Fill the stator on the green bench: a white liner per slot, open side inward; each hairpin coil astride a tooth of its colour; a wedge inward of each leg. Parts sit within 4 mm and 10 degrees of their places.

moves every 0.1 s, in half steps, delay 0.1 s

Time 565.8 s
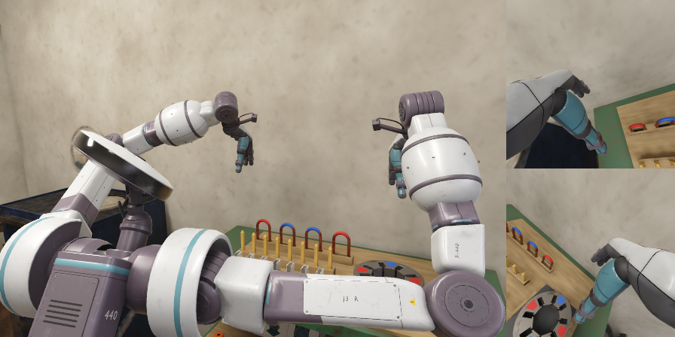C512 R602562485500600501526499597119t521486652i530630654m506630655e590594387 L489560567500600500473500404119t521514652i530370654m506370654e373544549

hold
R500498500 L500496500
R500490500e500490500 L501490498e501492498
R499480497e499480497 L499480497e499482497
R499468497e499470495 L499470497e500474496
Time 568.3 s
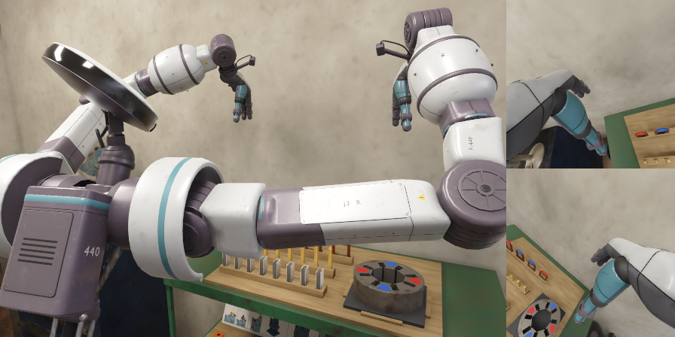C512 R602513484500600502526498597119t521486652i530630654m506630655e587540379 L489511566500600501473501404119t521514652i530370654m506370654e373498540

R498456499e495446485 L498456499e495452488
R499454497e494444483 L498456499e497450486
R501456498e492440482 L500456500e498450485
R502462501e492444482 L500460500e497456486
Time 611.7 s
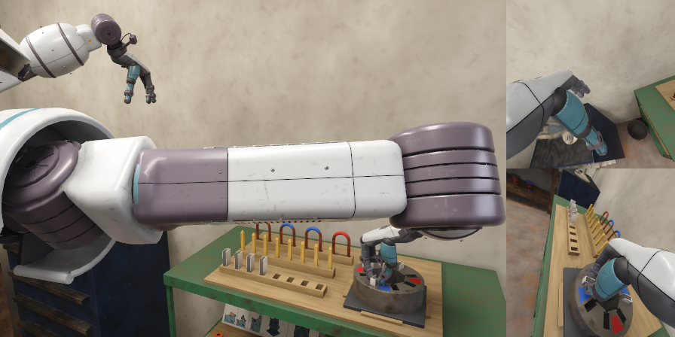C512 R579617459496600502446496584003t521541653i524574655m509555579e553523345 L396496565500600500469500405119t521514652i530370654m506370654e292489498

Rt500499500i500501500
Rt500497500i499503500
Rt500494500i499507500m500500502
Rt501492500i499509500m500497505
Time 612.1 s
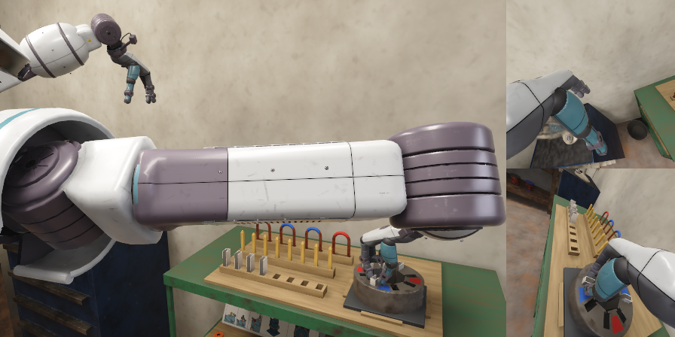C512 R579617459496600502446496584006t521539653i524576655m509555579e553523345 L396496565500600500469500405119t521514652i530370654m506370654e292489498

R500494500t500495500m500499508
R497476501500502500500t500497500m500500505
R493458503500506500500m500500503
R477462512498524499500m500500503
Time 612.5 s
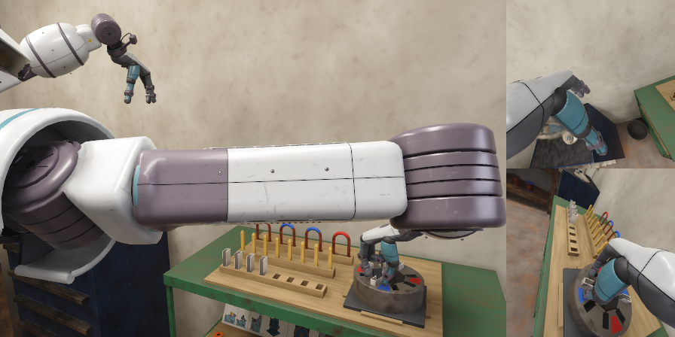C512 R579613459496600502447496585016t521533653i523584655m509554586e552524342 L397496565500600500469500405119t521514652i530370654m506370654e292489498

R457474521498544499500
R448486525498554499500m500500503
R450492526500554500500m500500503
R450498526500550500500
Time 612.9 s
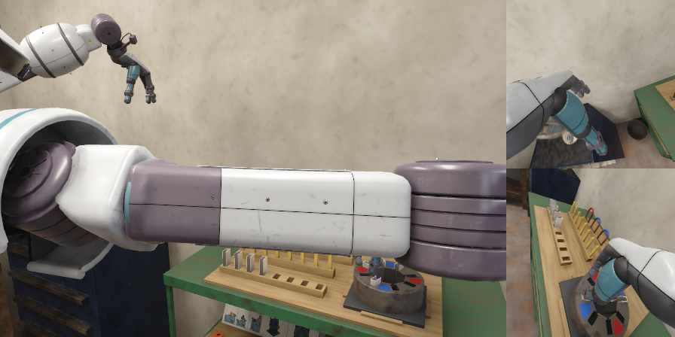C512 R570608463496600501476498597016t521532653i523584655m509554589e550534331 L396496565500600500469500405119t521514652i530370654m506370654e292489498

R451500524500550500500m500501503
R452500525501550498500
R453502523501548498500
R452502522500548500500
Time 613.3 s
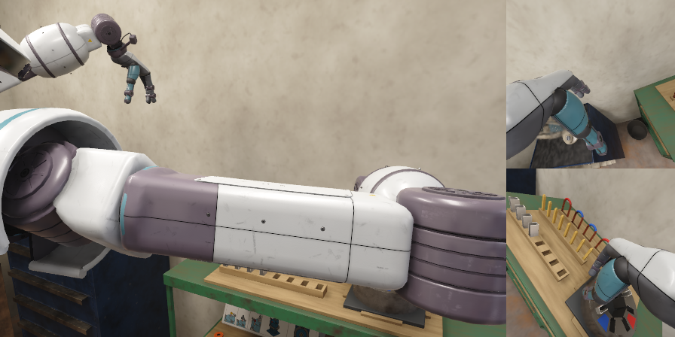C512 R560608468497600502513499599017t521532653i523584655m509554593e550536330 L397496565500600500469500405119t521514652i530370654m506370654e292489498

R453500523500548500500
R452500525500548500500
R452502525500550500500
R450502526498554499500e510430581
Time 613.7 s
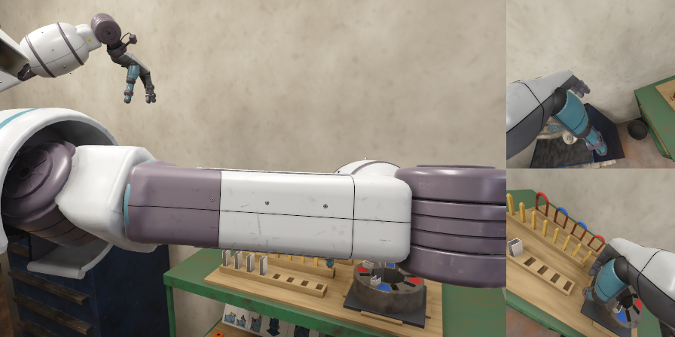C512 R548609474497600502552500586017t521532653i523584655m509554593e552526339 L397496565500600500469500405119t521514652i530370654m506370654e292489498

R447502527498556499500
R440504530498560499500
R435500536500566500500e493418649 Le500500500
R430502535498570499500e481428665 Le502502501
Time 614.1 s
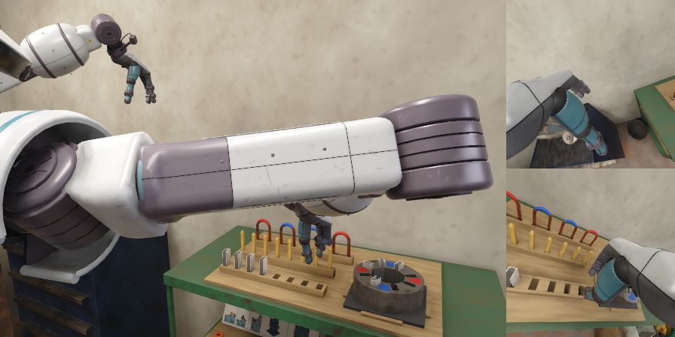C512 R538609479498600503580500560017t521532653i523584655m509554593e552509364 L397495565500600500469500405119t521514652i530370654m506370654e292489499

R427504536496574500500e469442673
R427500540497576501500
R426508535496576500500
R427504536496576500500
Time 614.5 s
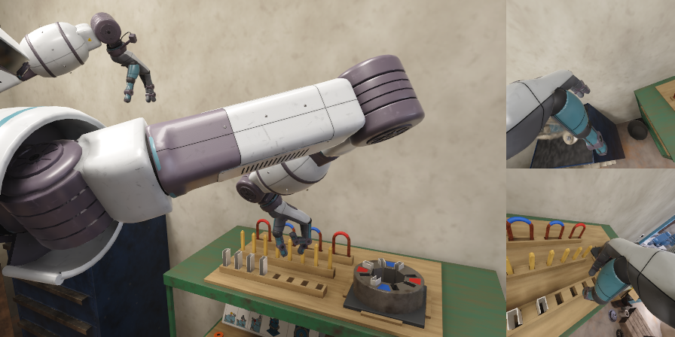C512 R522610487499600503600501509017t521532653i523584655m509554593e544500399 L396496565500600500469500405119t521514652i530370654m506370654e292490499

R426500538497576501500
R431504534497570501500
R440506527497560501500
R457512521499544502500
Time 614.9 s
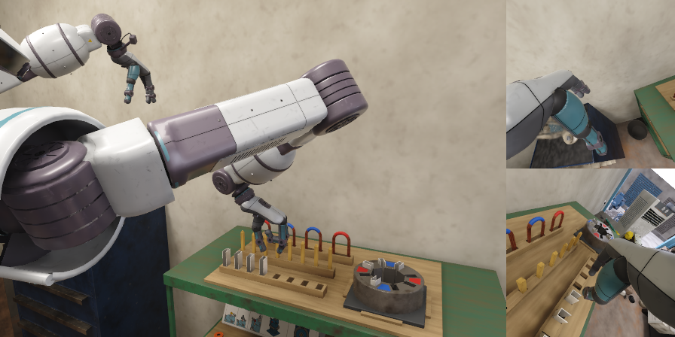C512 R507611494501600502590500457017t521532653i523584655m509554593e532501424 L396496565500600500469500405119t521514652i530370654m506370654e292490499

R479520511499522502500
R495522501499508502500e497518512
R501510498499502502500
hold
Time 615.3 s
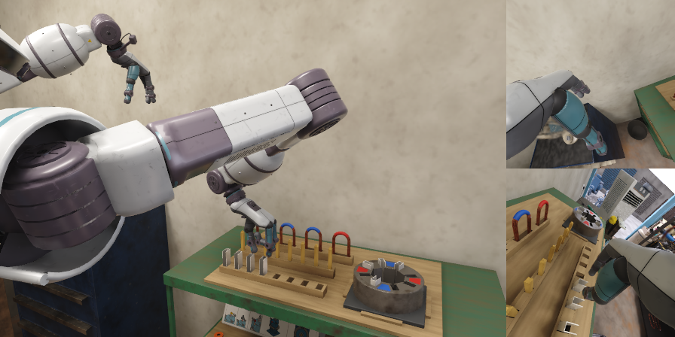C512 R503614496501600502583501444017t521532653i523584655m509554593e530504428 L396496565500600500469500405119t521514652i530370654m506370654e292490499

hold
hold
hold
hold
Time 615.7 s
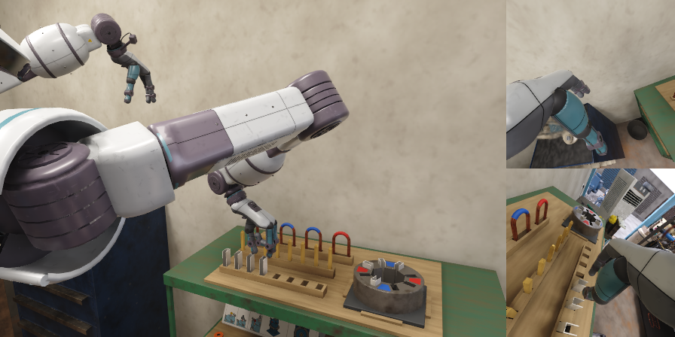C512 R503614496500600502583501444017t521532653i523584655m509554593e530504428 L396496565500600500469500405119t521514652i530370654m506370654e292490499

R504516505t500503500i500496500
R507532509t500505500i500494500
R505534508
R501522505t500504500i501494500
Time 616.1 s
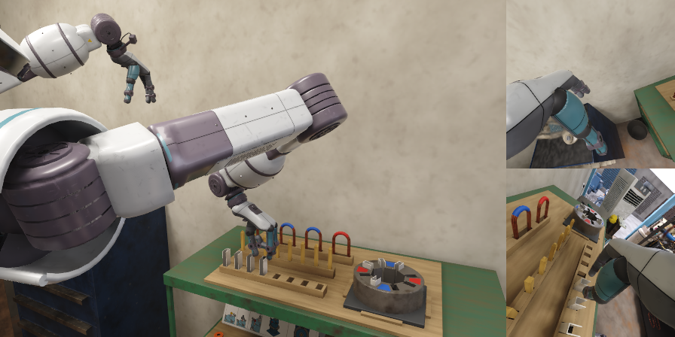C512 R504619497500600501583501444010t521536653i523579655m509554593e530506430 L397496565500600500469500405119t521514652i530370654m506370654e292490499

R499512502t500503500i501494500
Rt500503500i501494500
Rt500504500i501494500
Rt500504500i500494500
